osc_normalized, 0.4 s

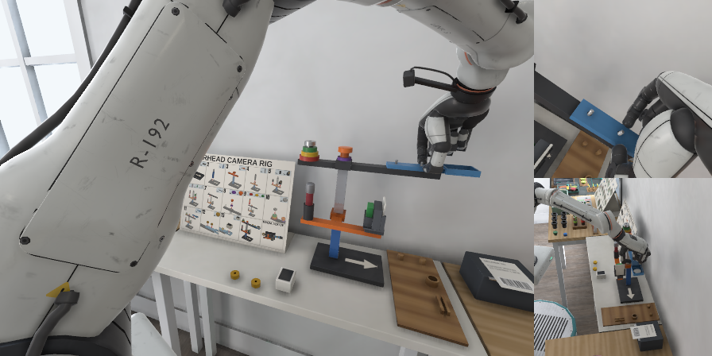R 749 -144 319, 1 1 -100, 94 35 1, 17, tips 24 40 155, 24 92 156, 9 64 89, -15 61 80, -31 59 73. Camera 74 -211 481, 72 62 -31, 65 -76 1

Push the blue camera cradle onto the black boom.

[0.002, -0.002, 0.102, 0.000, 0.000, 0.000, 0.65, -0.004, -0.029, 0.004, -0.007, 0.026, 0.001, 0.000, -0.003, 0.016, -0.001, -0.001, 0.006, 0.000, -0.004, 0.008]
